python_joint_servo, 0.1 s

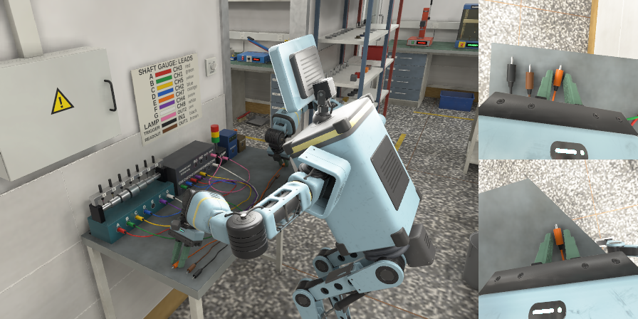R joints 138 37 -119 125 -93 97 -4, 407 -256 16, -1 -50 -87, -100 0 0, 22. L joints 135 88 -114 119 -122 93 -64, 404 554 15, 6 50 -87, 99 -12 0, 22. Torso joints 323. Base. Camera -271 1226 829, 48 -76 -44, -85 -52 -3
right.servo_j([2.416, 0.641, -2.085, 2.180, -1.620, 1.686, -0.078])
right.gripper.move(0.022)
left.servo_j([2.363, 1.536, -1.991, 2.082, -2.133, 1.626, -1.111])
left.gripper.move(0.022)
torso.move(0.323)
base.move(0.000, 0.000, 0.000)

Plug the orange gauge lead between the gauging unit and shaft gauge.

left.servo_j([2.363, 1.534, -1.990, 2.080, -2.129, 1.629, -1.113])
